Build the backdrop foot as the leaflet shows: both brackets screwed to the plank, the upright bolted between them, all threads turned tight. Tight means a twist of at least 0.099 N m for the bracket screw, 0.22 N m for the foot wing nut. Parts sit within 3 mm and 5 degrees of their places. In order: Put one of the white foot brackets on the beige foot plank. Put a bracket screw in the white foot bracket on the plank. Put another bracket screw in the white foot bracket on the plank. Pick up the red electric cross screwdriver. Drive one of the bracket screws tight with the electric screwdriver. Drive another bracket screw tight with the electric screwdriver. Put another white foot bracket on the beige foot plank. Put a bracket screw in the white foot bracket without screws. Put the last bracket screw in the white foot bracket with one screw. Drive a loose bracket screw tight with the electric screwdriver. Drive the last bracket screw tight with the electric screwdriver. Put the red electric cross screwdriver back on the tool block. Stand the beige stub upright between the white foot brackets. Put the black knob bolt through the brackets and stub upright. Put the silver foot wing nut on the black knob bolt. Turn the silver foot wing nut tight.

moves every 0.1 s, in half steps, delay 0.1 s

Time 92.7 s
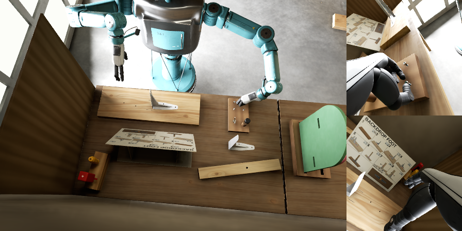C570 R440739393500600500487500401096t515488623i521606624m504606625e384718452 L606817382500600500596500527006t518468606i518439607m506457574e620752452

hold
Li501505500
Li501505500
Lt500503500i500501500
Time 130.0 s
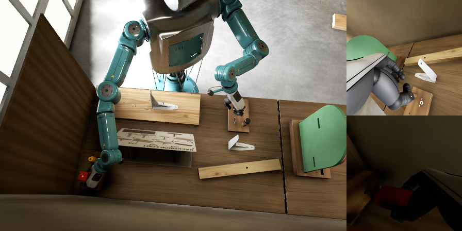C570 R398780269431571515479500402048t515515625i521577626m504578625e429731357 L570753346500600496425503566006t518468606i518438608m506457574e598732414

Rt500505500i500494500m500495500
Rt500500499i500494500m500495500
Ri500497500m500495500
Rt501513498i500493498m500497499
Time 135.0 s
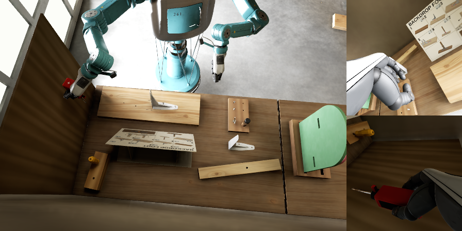C570 R393719358435571528460500408036t515520625i521570625m504571625e412706431 L550753393498600497487503599006t518468606i518438608m506457574e604732459

hold
R531510500500490500500 B499500500
R562516508500480500500
R585524514500472500500
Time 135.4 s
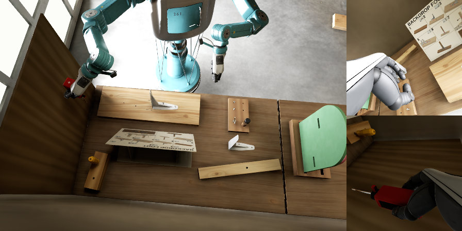C570 R395721357434571526463500407036t515520625i521570625m504571625e411706432 L550754392497600497487502599006t518468606i518438608m506457574e604732459

R598530509499466499500
R603536507500464500500
R605532511500466500500e500508500
R603532512499466499500
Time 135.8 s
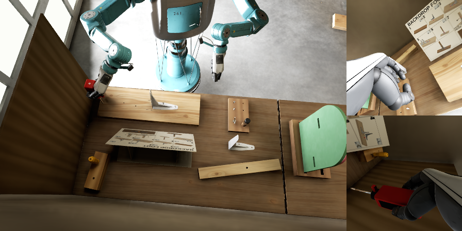C570 R414727359430570509486499401036t515520625i521570625m504571625e408711434 L550753393497600497487502599006t518468606i518438608m506457574e604732459

R603534512499464499500
R603536509500464500500
R602532508500464500500
R600532509500466497500
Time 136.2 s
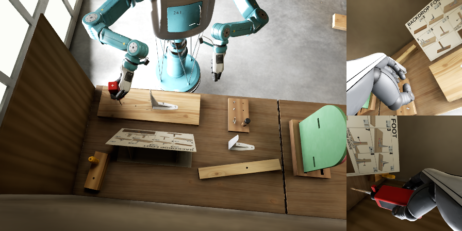C570 R437735361430570490513498401036t515520625i521570625m504571625e410713432 L550753393497600497487502599006t518468606i518438608m506457574e604731460

R600532512500466497500e524508484
R602532511500464500500e524510484
R600530509500464500500t503534489e527508484
R600532509500464500500
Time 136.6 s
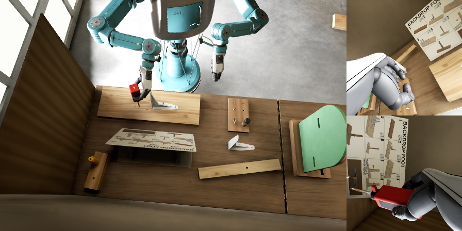C570 R459742362435570472538498408036t515520625i521570625m504571625e415716429 L550754393497600497487502599006t518468606i518438608m506457574e604732459

R599532511499464499500
R599534514499464499500
R599532517500464500500
R595530529501464501500
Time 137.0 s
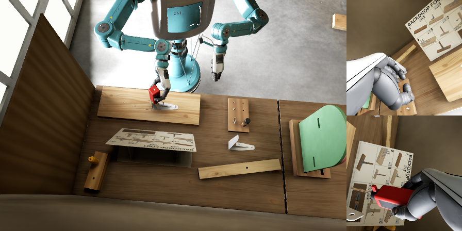C570 R481749364445570455561497421036t516520624i521570625m504571625e423719425 L550753393497600497487502599006t518468606i518438608m506457574e604732459

R588530542501466501500e530508490
R574536548501470501500
R557540542501476501500
R531544525504486501500
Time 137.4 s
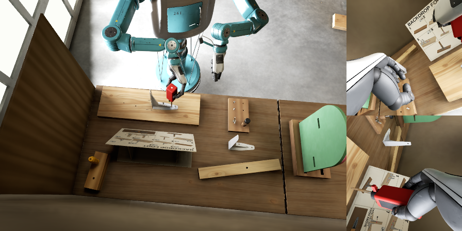C570 R500756371457570443579499438036t516520624i521570625m504571625e430722423 L550753393497600497487502599006t518468606i518438608m506457574e604732459

R511540508
R500524500500500500500
hold
R500498500
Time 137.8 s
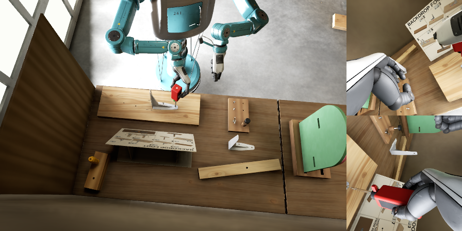C570 R504765374460570442582500443036t516520624i521570625m504571625e431726423 L550753393497600497487502599006t518468606i518438608m506457574e604732459

hold
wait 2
R500498500
R501498499
hold
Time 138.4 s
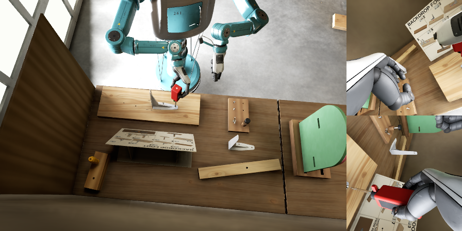C570 R504765374460570442582500443036t516520624i521570625m504571625e431727423 L550753393497600497487502599006t518468606i518438608m506457574e604732459

hold
hold
R496498507500500497500
R493500510501500496500
R494504509
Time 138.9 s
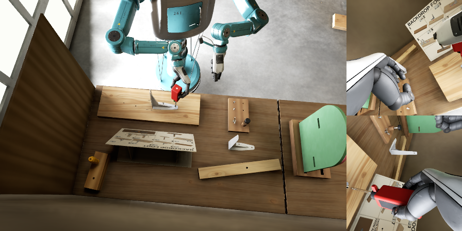C570 R504765374460571442582499443036t516520624i521570625m504571625e431727423 L550753393497600497487502599006t518468606i518438608m506457574e604732459

R499506504
R500506500
R501506499
R501504499
